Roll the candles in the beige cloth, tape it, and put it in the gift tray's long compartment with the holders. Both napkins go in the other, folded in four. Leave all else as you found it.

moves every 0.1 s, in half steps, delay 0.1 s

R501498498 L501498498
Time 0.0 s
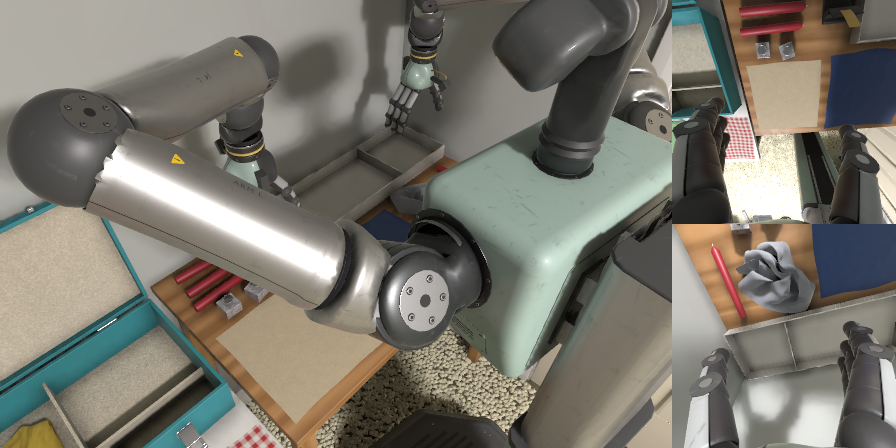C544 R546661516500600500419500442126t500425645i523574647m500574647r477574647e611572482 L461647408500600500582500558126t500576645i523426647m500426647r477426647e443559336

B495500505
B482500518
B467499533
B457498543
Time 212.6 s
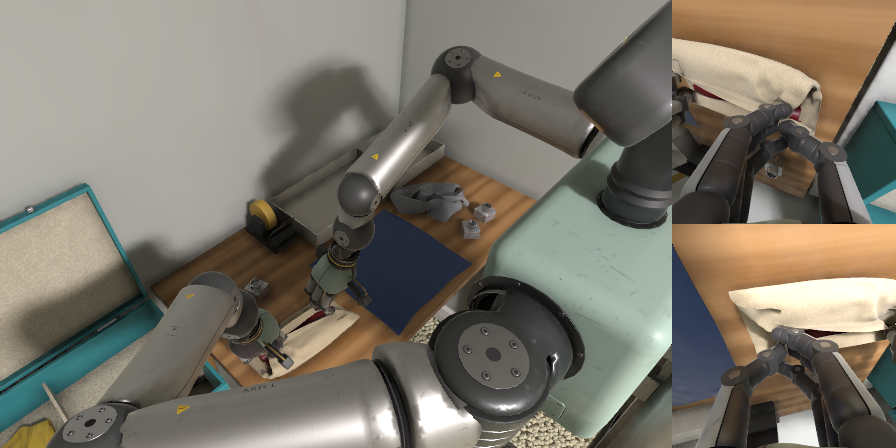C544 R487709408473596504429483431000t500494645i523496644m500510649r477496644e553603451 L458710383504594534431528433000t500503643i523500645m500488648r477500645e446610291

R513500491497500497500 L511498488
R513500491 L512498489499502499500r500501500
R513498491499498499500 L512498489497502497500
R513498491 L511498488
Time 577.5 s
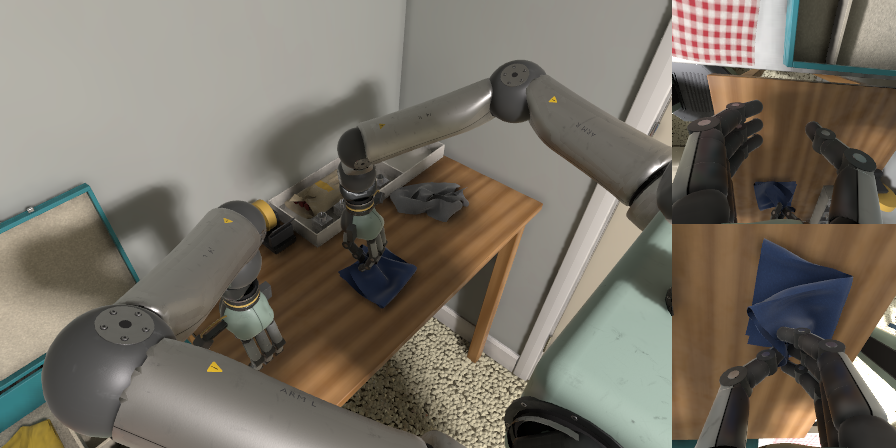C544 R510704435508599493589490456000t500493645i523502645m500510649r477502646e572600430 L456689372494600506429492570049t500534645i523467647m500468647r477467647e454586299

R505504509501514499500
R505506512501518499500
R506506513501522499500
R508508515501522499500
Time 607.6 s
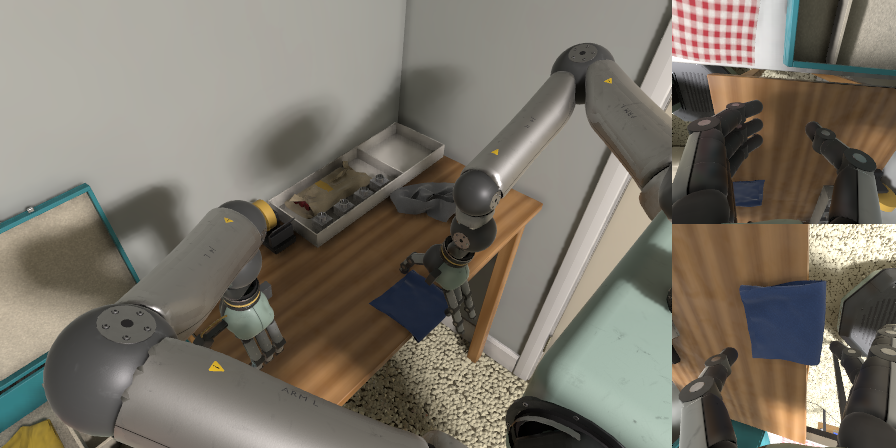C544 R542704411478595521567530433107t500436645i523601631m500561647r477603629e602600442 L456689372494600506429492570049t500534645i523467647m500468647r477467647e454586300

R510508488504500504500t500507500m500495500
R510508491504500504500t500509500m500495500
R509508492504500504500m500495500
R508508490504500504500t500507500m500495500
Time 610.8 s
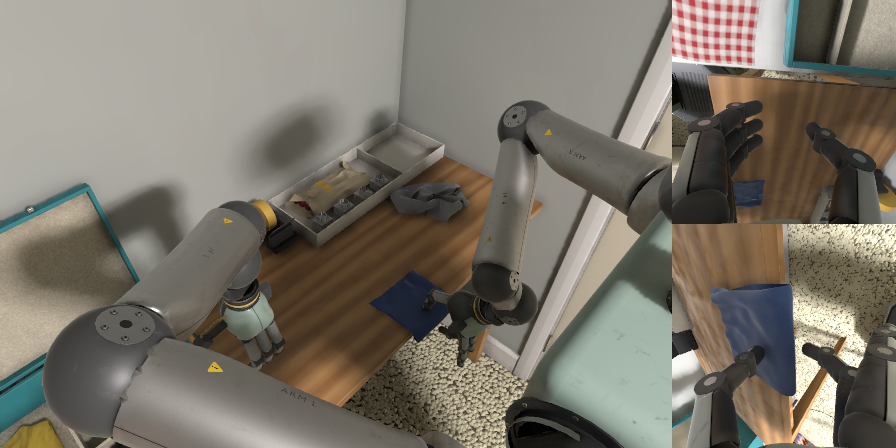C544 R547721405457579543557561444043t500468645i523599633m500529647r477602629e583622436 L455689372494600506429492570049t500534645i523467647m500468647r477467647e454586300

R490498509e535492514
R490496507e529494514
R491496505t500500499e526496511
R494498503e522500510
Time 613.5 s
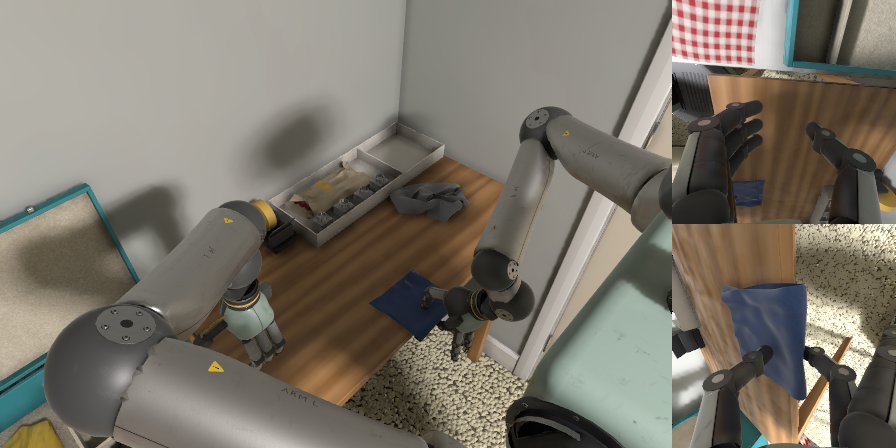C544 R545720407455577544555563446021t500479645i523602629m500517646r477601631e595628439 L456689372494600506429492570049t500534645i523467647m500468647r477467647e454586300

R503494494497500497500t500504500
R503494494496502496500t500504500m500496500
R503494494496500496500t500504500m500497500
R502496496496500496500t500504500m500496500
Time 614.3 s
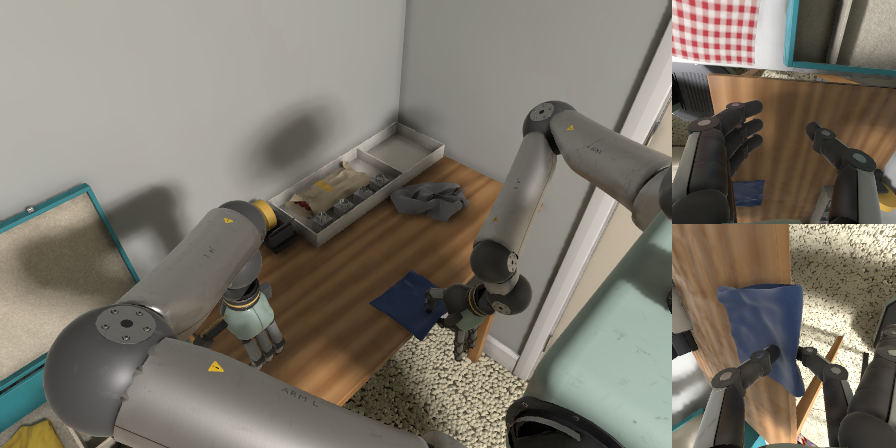C544 R546719406459581541558558443006t500487645i523602629m500510647r477601631e596625440 L456689372494600506429492570049t500534645i523467647m500468647r477467647e454586300

Rt500504500m500495500
R503498497t500504500m500494500
Rt500505500m500494499
Rt500506500m500493499
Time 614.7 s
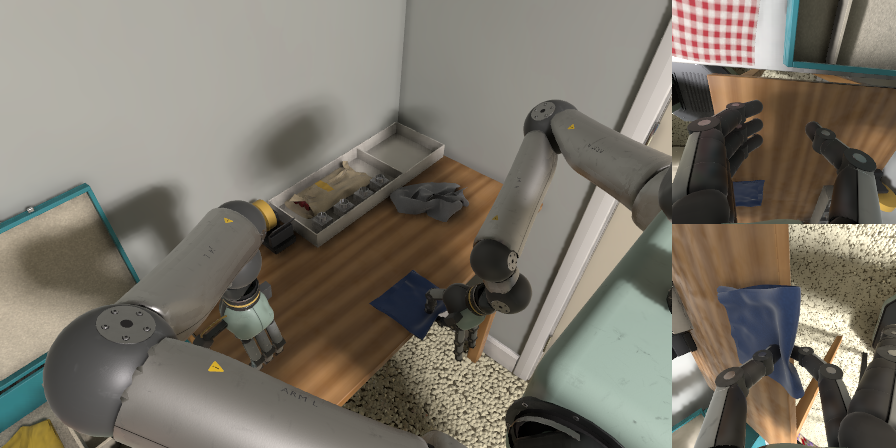C544 R546718406459582540558557442001t500489645i523602629m500507648r477601631e596625440 L456689372494600506429492570049t500534645i523467647m500468647r477467647e454586300

Rt500503498m500493497
Rt500507497i500498502m500487495r500500499
Rt500511495i500494505m500482492r500496503
R500498497r500493505
Ri500494505m500483492r500494505
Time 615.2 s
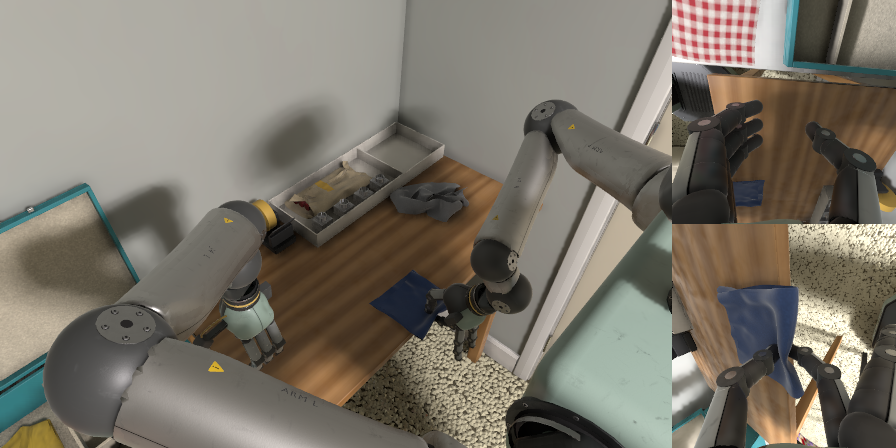C544 R546718406459582540558557442000t500489646i523601631m500507648r477598633e596625440 L456689372494600506429492570049t500534645i523467647m500468647r477467647e454586300

Ri500494505r500496503
Ri500494505
R500494497i500493505r500499501
R500488497
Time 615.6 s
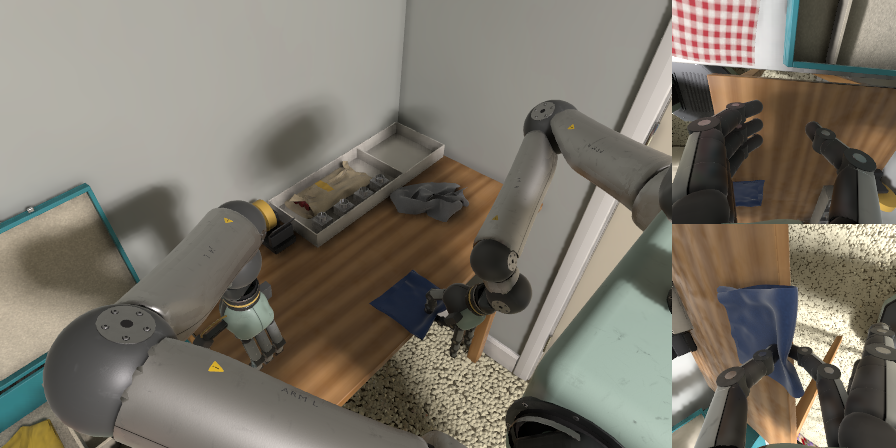C544 R546718406459582540558557442000t500489646i523595636m500507648r477590639e596625440 L456689372494600506429492570049t500534645i523467647m500468647r477467647e454586300

R500480497e486480499
R500474497i500498501e476466497
R499468499i500498501e468452491
R499464499i500498501e464444493
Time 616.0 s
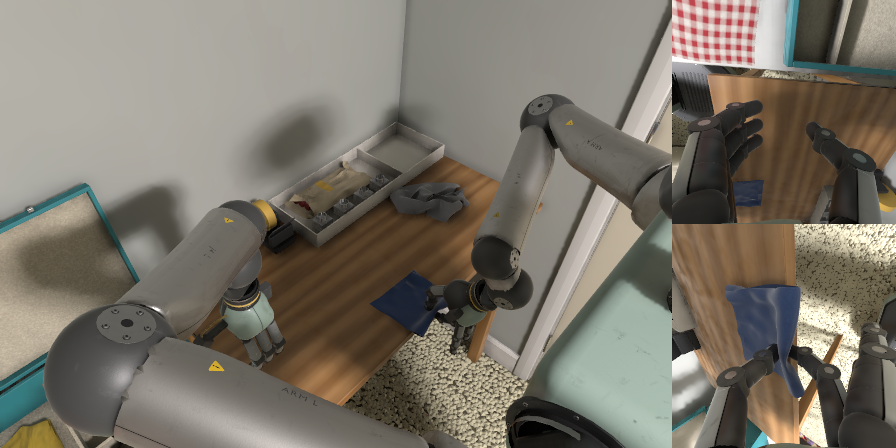C544 R546715406459582540558557442000t500489646i523589640m500507648r477589640e593621440 L456689372494600506429492570049t500534645i523467647m500468647r477467647e454586300

R499462499501502499500i500497502r500499500e464440487
R500462500i500496502e471440486
R497464500r500498501e489448491
R500466503i500498501r500495503
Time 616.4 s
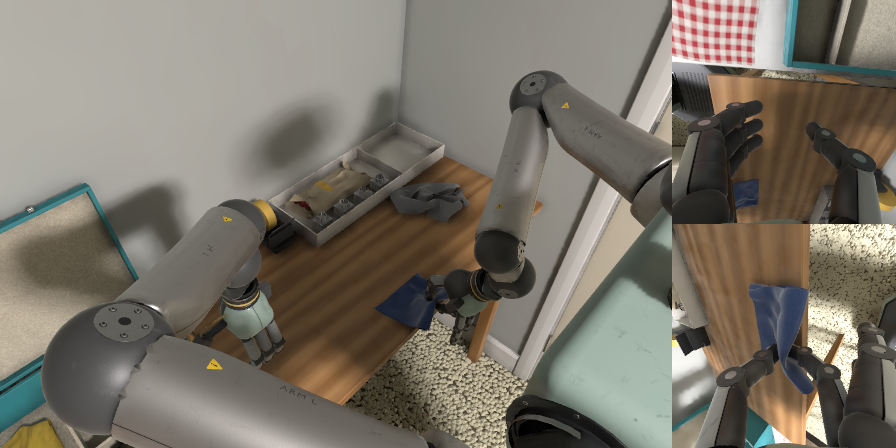C544 R545708407460582541558557442000t500489646i523586642m500507648r477588640e585608437 L455689372494600506429492570049t500534645i523467647m500468647r477467647e454586300

R496462504499500499500i500498501r500494503
R495462507497500497500i500497501r500496502
R494460511496500496500i500498501r500497501
R492458512496500496500i500498501r500497501
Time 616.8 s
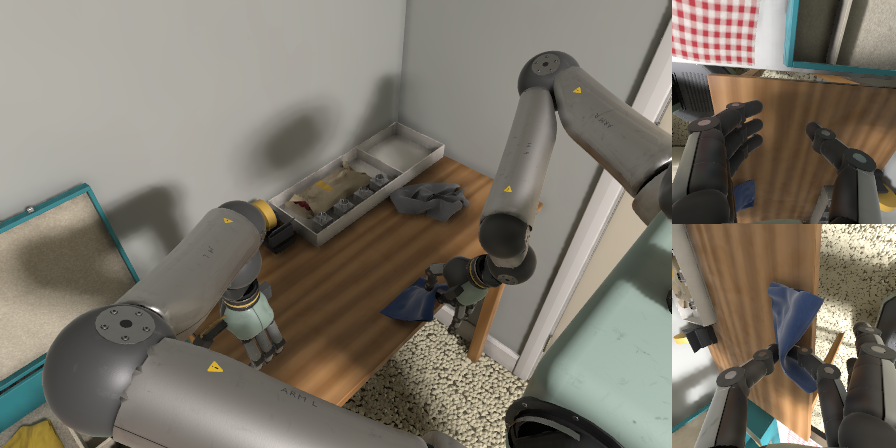C544 R544699408461583540559556442000t500489646i523582644m500507648r477582643e588600438 L456689372494600506429492570049t500534645i523467647m500468647r477467647e454586300

R491460514496500496500i500497501r500497501
R488460516496500496500i500498501r500496501
R488462516493500495500
R489464518494500497500i500499500
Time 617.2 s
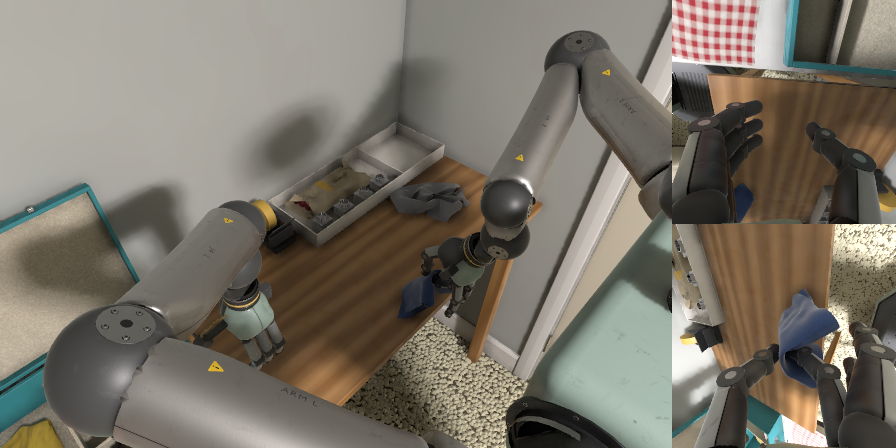C544 R542691411464585537561552440000t500489646i523579645m500507648r477579644e598593439 L456689372494600506429492570049t500534645i523467647m500468647r477467647e454586300

R492470521497500497500
R492474524497500497500
R497476530497500497500
R503476536497500497500
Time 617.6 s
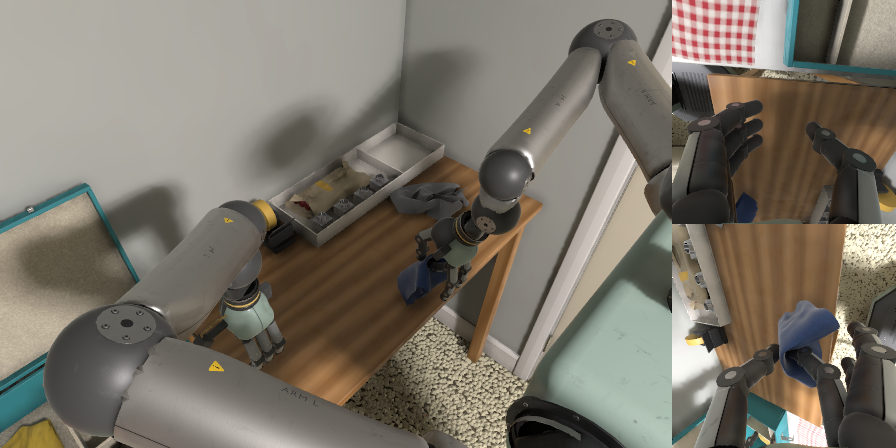C544 R540685415466587535562549439000t500489646i523578645m500507648r477577645e607589440 L456689372494600506429492570049t500534645i523467647m500468647r477467647e454586300

R511476544497500497500
R517476552496500498500e572500499
R523478558496500498500
R523478561497500497500
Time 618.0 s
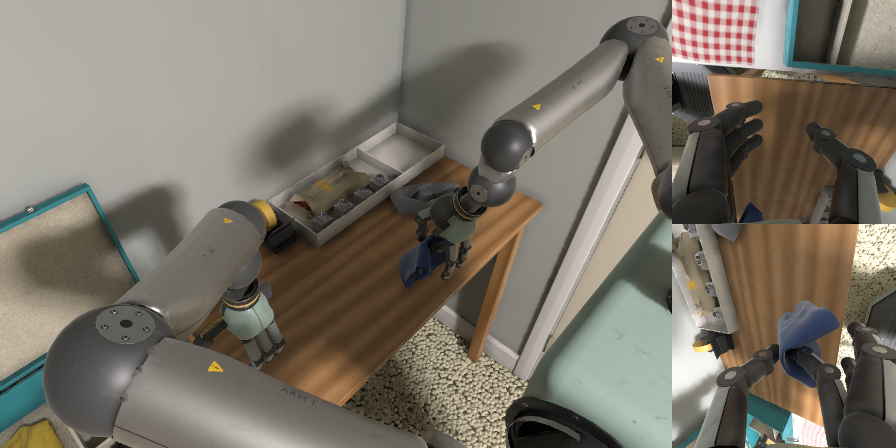C544 R542679426468589532563545437000t500489646i523578645m500507648r477577645e621589441 L456689372494600506429492570049t500534645i523467647m500468647r477467647e454586300

R524480565
R527482568499500499500
R529484568499500499500
R529484568499500499500
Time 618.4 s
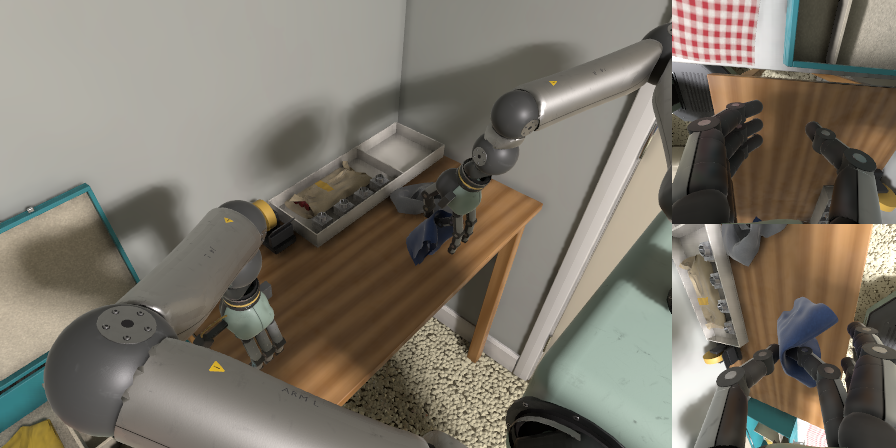C544 R546676438470590531564543437000t500489646i523578645m500507648r477577645e636592440 L456689372494600506429492570049t500534645i523467647m500468647r477467647e454586300

R527488565499502499500
R527490562500502497500e526504493
R524492559500500497500e519502494
R521494559e517506495
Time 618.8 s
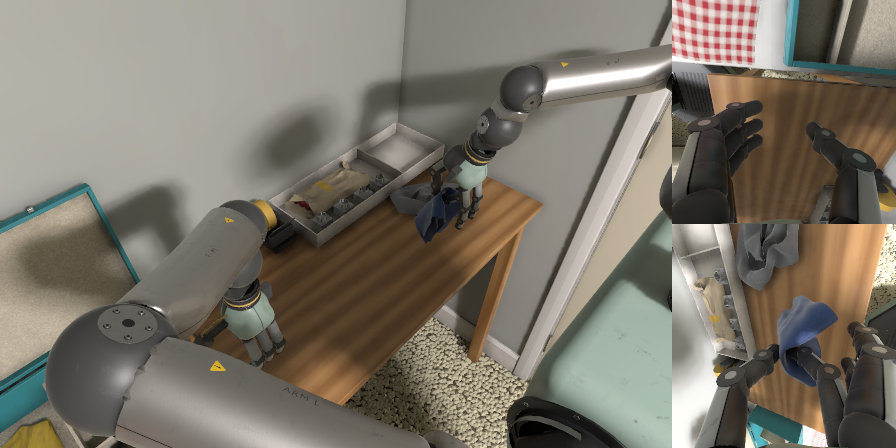C544 R553673455471591529565541436000t500489646i523578645m500507648r477577645e646595438 L456689372494600506429492570049t500534645i523467647m500468647r477467647e454586300

R524496559499500499500
R524496559
R524496562
R525496566
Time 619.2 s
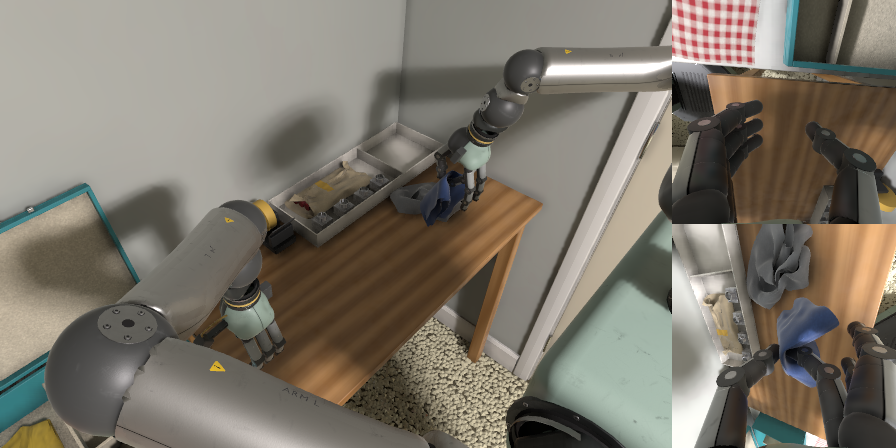C544 R558672469472592528565540436000t500489646i523578645m500507648r477577645e650596436 L456689372494600506429492570049t500534645i523467647m500468647r477467647e454586300

R525496569
R527496568499500499500
R528496569
R525496566e486494505
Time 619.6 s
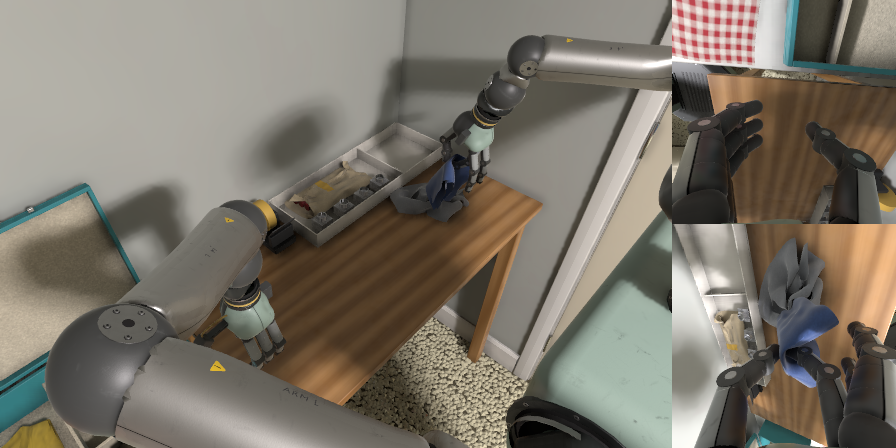C544 R563672484472592527566539435000t500489646i523578645m500507648r477577645e651598436 L456689372494600506429492570049t500534645i523467647m500468647r477467647e454586300

R525496566501502499500e481492506
R524494562e477492507
R523496558
R522496553500500500500
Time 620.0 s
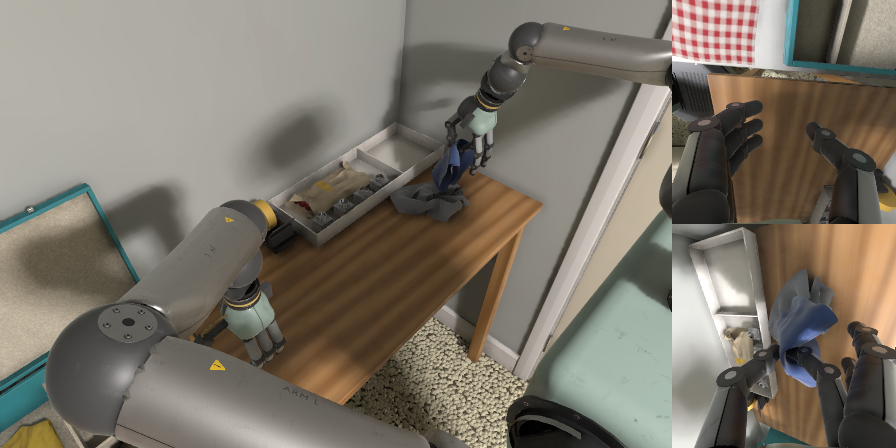C544 R569672499473592527566538435000t500489646i523578645m500507648r477577645e648597437 L456689372494600506429492570049t500534645i523467647m500468647r477467647e454586300

R520496546
R518496543
R514496536501500499500
R511496527
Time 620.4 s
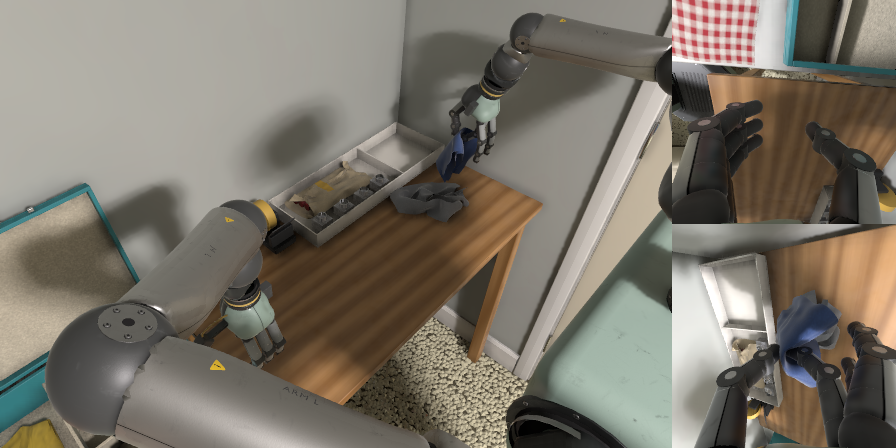C544 R572671510473593527566538435000t500489646i523578645m500507648r477577645e644596438 L456689372494600506429492570049t500534645i523467647m500468647r477467647e454586300

R508496517
R507496510
hold
hold
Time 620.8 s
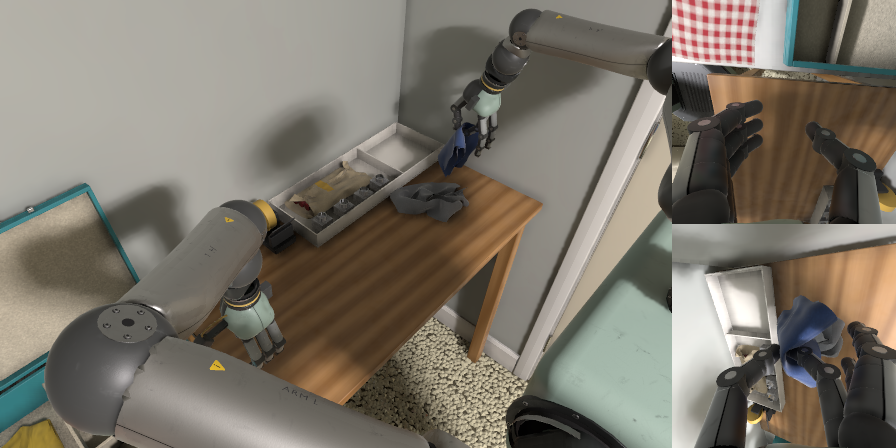C544 R574671516474593527566538435000t500489646i523578645m500507648r477577645e642596439 L456689372494600506429492570049t500534645i523467647m500468647r477467647e454586300

R500498497
hold
hold
hold
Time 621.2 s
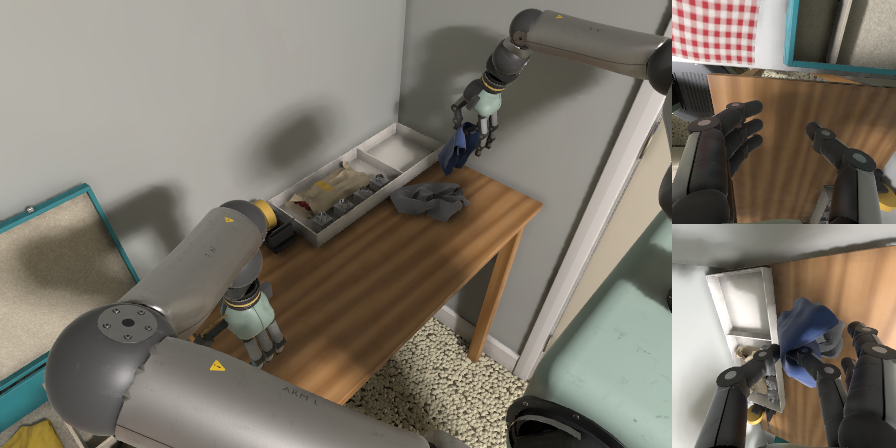C544 R575671516474593527566538435000t500489646i523578645m500507648r477577645e642596439 L456689372494600506429492570049t500534645i523467647m500468647r477467647e454586300

hold
hold
hold
hold
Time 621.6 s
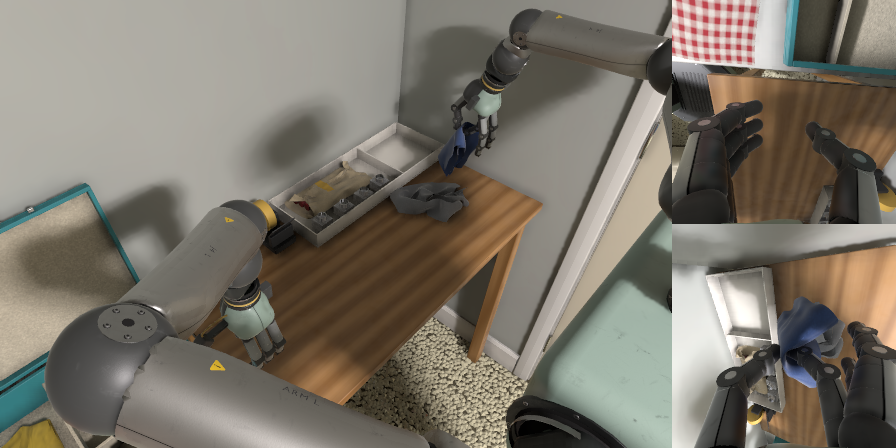C544 R575671516474593527566538435000t500489646i523578645m500507648r477577645e642596439 L456689372494600506429492570049t500534645i523467647m500468647r477467647e454586300

hold
B503500500
B509500500
B511500500
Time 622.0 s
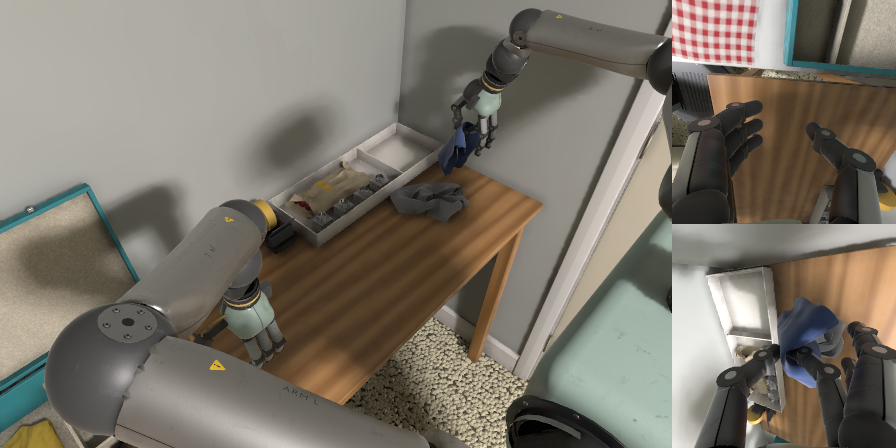C544 R575671516474593527566538435000t500489646i523578645m500507648r477577645e641596440 L456689372494600506429492570049t500534645i523467647m500468647r477467647e453586300

hold
B502500500
R505492490500500500500 L506494492501500501500 B501500500
B502500500
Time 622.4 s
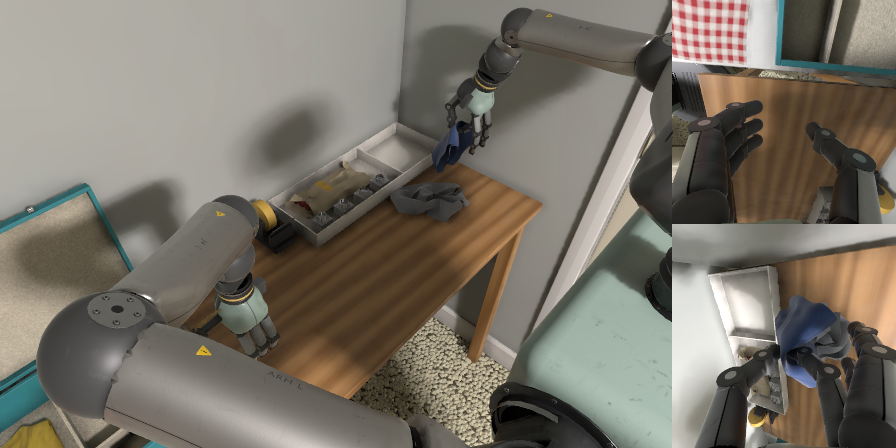C544 R572672519474593527566537435000t500489646i523578645m500507648r477577645e639596442 L453690375494600505429492570049t500534645i523467647m500468647r477467647e451586302

B503500500
L496502501 B504500500
B505500500
B506500500
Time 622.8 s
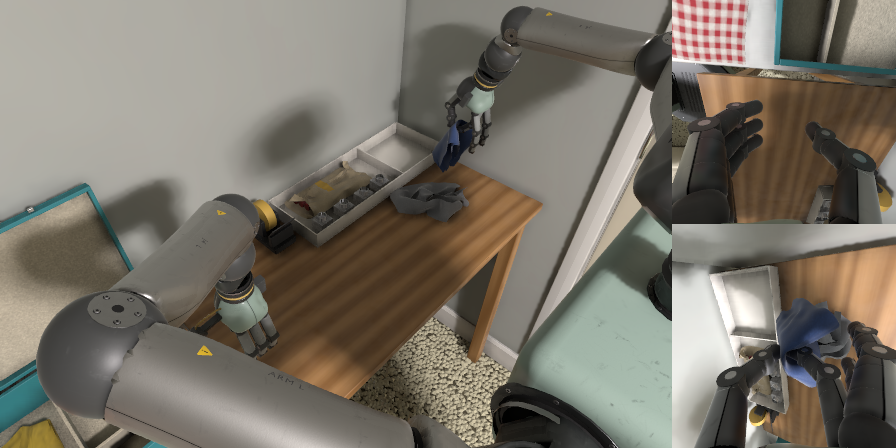C544 R571671519474593527566537435000t500489646i523578645m500507648r477577645e638596443 L453689375494600506429492570049t500534645i523467647m500468647r477467647e451586303

B507500500
B507500500
R500496497 B508500500
B509500501
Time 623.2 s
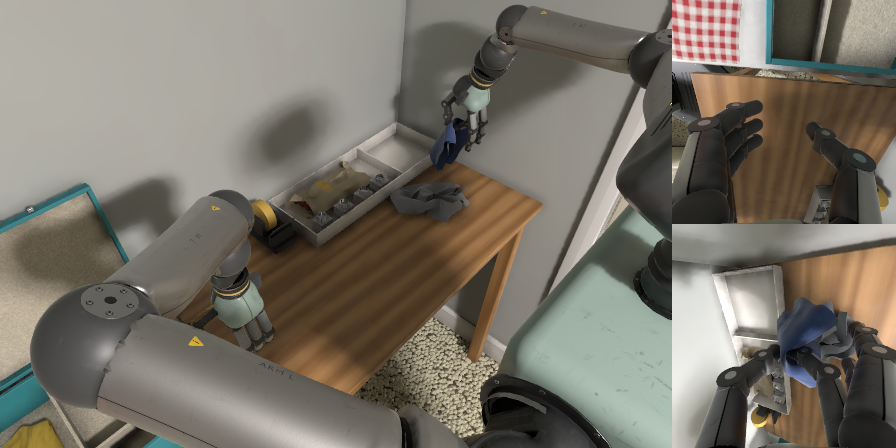C544 R570671521474593527566537435000t500489646i523578645m500507648r477577645e636596445 L451689377494600506429492570049t500534645i523467647m500468647r477467647e449586305

B509500501
B509500500
B510500500
B511500500
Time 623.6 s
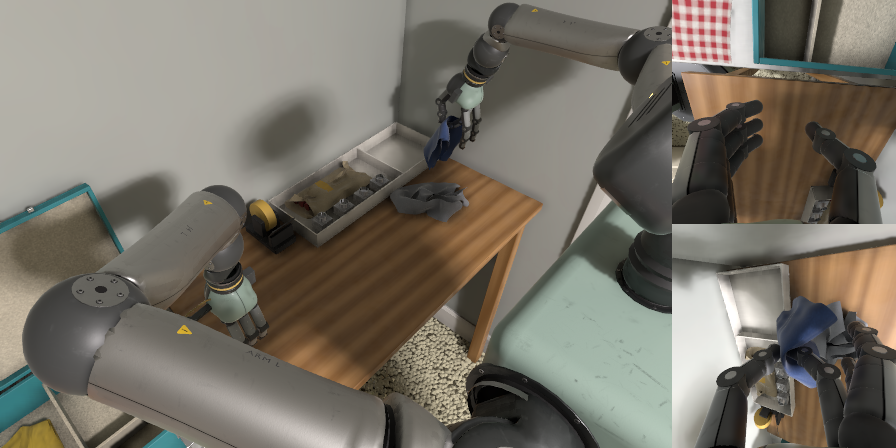C544 R566671524474593527566537435000t500489646i523578645m500507648r477577645e633596448 L448689380494600506429492570049t500534645i523467647m500468647r477467647e446586308

B511500500
B510500500
B510500500
B511500500
